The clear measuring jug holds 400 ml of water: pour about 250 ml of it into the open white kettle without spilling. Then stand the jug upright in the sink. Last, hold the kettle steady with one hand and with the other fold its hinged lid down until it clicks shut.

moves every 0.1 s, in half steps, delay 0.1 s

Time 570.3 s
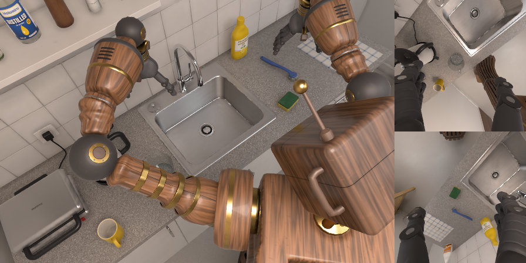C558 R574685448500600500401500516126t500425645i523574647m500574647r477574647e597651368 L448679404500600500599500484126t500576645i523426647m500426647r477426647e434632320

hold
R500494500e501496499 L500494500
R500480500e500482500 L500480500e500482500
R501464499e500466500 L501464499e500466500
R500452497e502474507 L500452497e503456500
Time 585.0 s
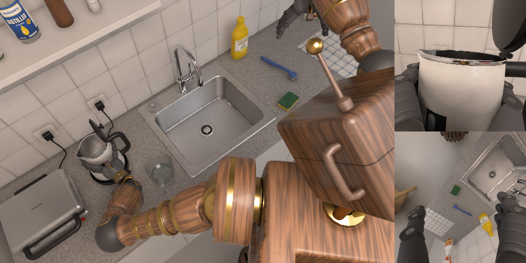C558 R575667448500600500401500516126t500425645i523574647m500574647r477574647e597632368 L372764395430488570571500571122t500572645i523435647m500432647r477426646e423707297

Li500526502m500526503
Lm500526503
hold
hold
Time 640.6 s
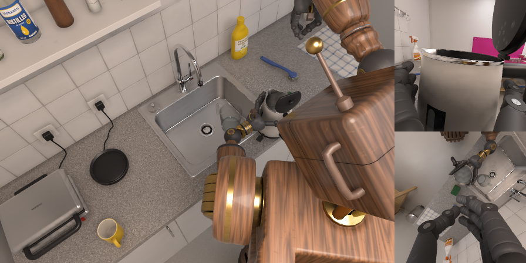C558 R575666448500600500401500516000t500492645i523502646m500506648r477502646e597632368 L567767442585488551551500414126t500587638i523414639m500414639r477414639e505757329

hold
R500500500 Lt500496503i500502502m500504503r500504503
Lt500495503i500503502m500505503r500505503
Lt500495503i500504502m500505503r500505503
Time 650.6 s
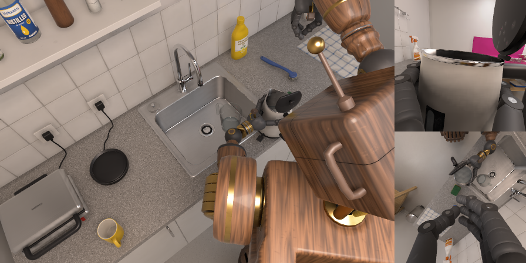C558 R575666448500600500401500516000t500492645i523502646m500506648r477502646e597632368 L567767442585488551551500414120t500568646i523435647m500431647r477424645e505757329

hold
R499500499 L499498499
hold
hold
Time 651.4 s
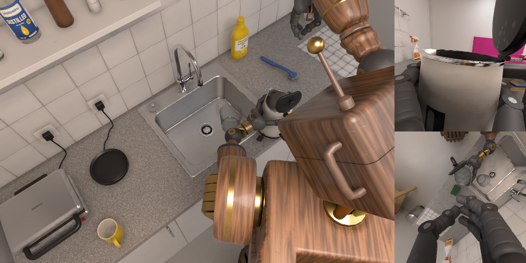C558 R574666448500600500401500515000t500492645i523502646m500506648r477502646e596632368 L567767442585488551551500414119t500568646i523435647m500431647r477424645e505757328

L497500497
hold
hold
hold
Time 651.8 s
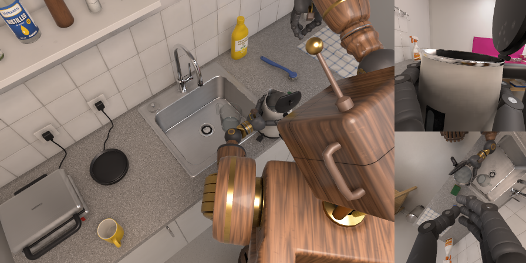C558 R575666448500600500401500516000t500492645i523502646m500506648r477502646e597631368 L567767442585488551551500414119t500568646i523435647m500431647r477425645e505757329

Rt500503499 L499498499
hold
hold
R497498497
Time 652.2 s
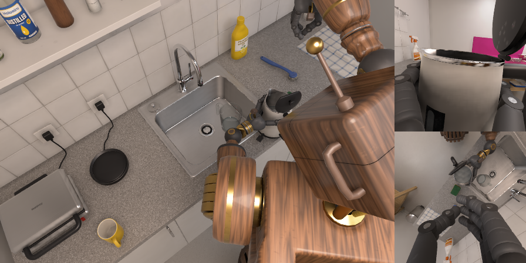C558 R575666448500600500401500516000t500492645i523502646m500506648r477502646e597632368 L567767442585488551551500414119t500568646i523435647m500431647r477425645e505757329

Rt500502499
hold
R500498497 L499498499
hold
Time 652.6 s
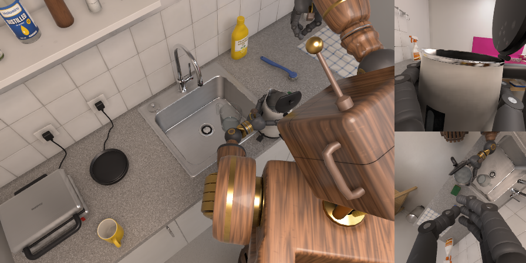C558 R575666447500600500401500516000t500492645i523502646m500506648r477502646e597631368 L567767442585488551551500414119t500568646i523435647m500431647r477425645e505757329

hold
hold
hold
hold
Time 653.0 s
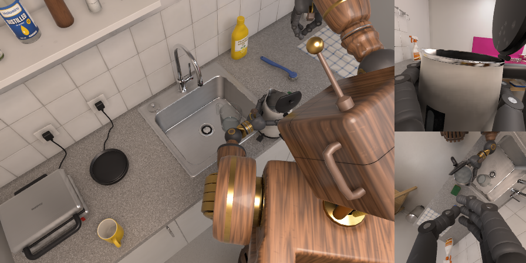C558 R575666448500600500401500516000t500492645i523502646m500506648r477502646e597632368 L567767442585488551551500414119t500568646i523435647m500431647r477425645e505757329

hold
hold
hold
hold
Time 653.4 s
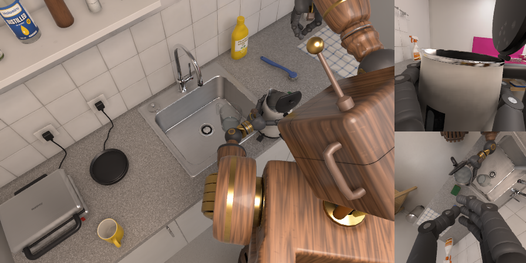C558 R575666448500600500401500516000t500492645i523502646m500506648r477502646e597632368 L567767442585488551551500414119t500568646i523435647m500431647r477425645e505757329

hold
hold
hold
R497498497
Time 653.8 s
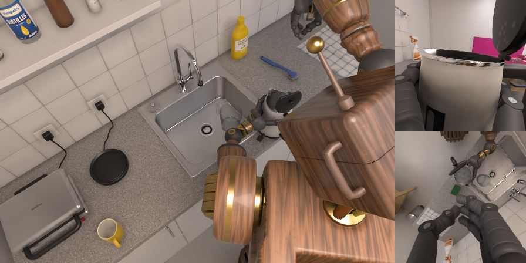C558 R575666448500600500401500515000t500492645i523502646m500506648r477502646e597632368 L567767442585488551551500414119t500568646i523435647m500431647r477425645e505757329

L494500497
L497500497
hold
hold
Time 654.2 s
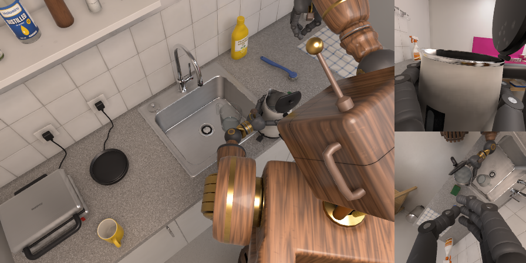C558 R574666448500600500401500516000t500492645i523502646m500506648r477502646e597632368 L567767442585488551551500414119t500568646i523435647m500431647r477425645e505757329

hold
hold
L499498499t500467504r500510504
hold
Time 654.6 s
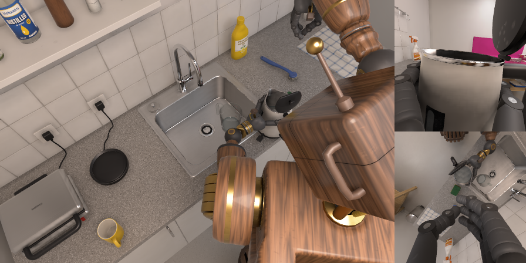C558 R575666448500600500401500516000t500492645i523502646m500506648r477502646e597632368 L567767442585488551551500414119t500568646i523435647m500431647r477425645e505757329

hold
hold
hold
hold
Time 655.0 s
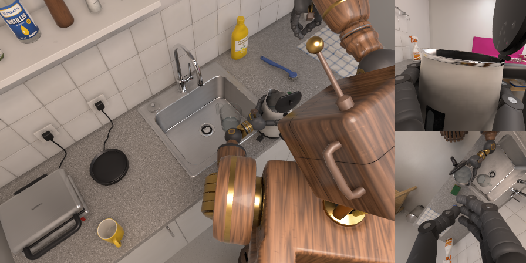C558 R575666448500600500401500516000t500492645i523502646m500506648r477502646e597632368 L567767442585488551551500414119t500568646i523435647m500431647r477424645e505757329

L499498499
R500498497
hold
R500498500
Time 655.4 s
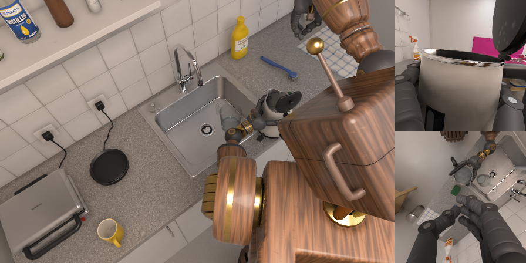C558 R575666447500600500401500516000t500492645i523502646m500506648r477502646e597633368 L567767442585488551551500414119t500568646i523435647m500431647r477424645e505757329

hold
hold
hold
hold
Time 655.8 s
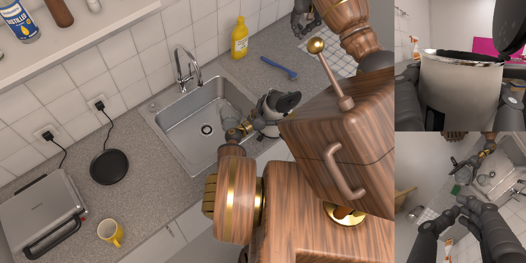C558 R575666448500600500401500516000t500492645i523502646m500506648r477502646e597633369 L567767442585488551551500414119t500568646i523435647m500431647r477424645e505757329

hold
hold
hold
hold
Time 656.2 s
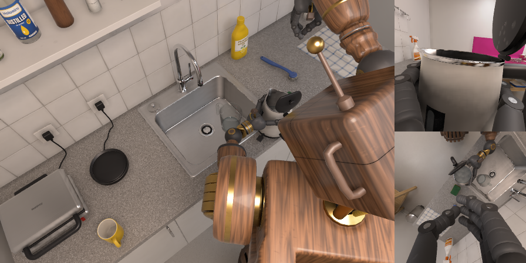C558 R575666448500600500401500515000t500492645i523502646m500506648r477502646e597633369 L567767442585488551551500414119t500568646i523435647m500431647r477424645e505757329

R498498496
L497500497
R501498499 L498500496
L500498497
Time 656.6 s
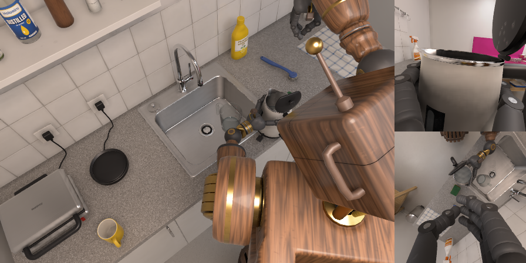C558 R574666448500600500401500516000t500492645i523502646m500506648r477502646e596632368 L567767442585488551551500414119t500568646i523435647m500431647r477424645e505757329

hold
hold
hold
hold
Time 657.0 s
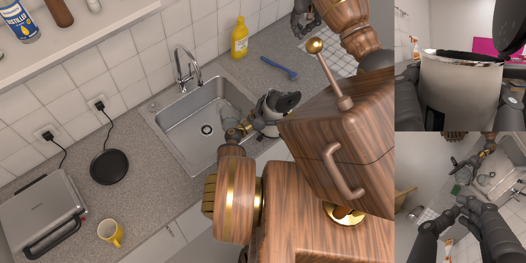C558 R575666448500600500401500516000t500492645i523502646m500506648r477502646e597632368 L567767442585488551551500414119t500568646i523435647m500431647r477424645e505757329

L499500499
hold
hold
hold
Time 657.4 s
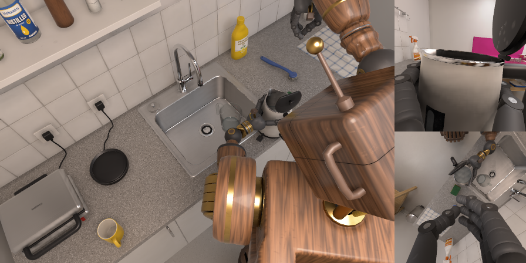C558 R575666448500600500401500516000t500492645i523502646m500506648r477502646e597632368 L567767442585488551551500414119t500568646i523435647m500431647r477424645e505757329

hold
hold
R499500499
R500500500 L497500497
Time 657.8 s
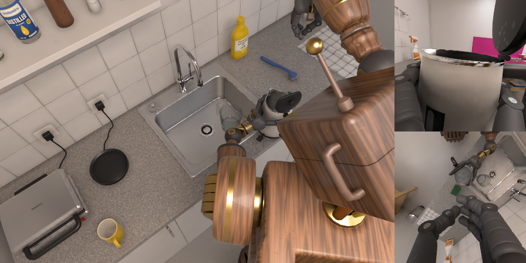C558 R575666447500600500401500516000t500492645i523502646m500506648r477502646e597632368 L567767442585488551551500414119t500568646i523435647m500431647r477424645e505757329

hold
hold
hold
R497498497
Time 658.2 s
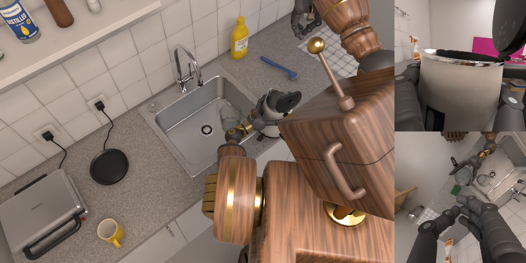C558 R575666448500600500401500516000t500492645i523502646m500506648r477502646e597632368 L567767442585488551551500414119t500568646i523435647m500431647r477424645e505757329

hold
L497498497500502500500
hold
hold
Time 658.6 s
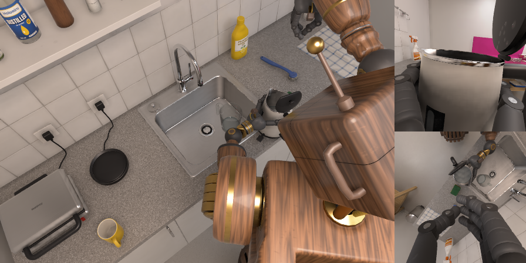C558 R575666448500600500401500516000t500492645i523502646m500506648r477502646e597632368 L567767442585488551551500414119t500568646i523435647m500431647r477424645e505757329

hold
hold
R497498497 L496498499i500524503m500523505r500509504
R497498497
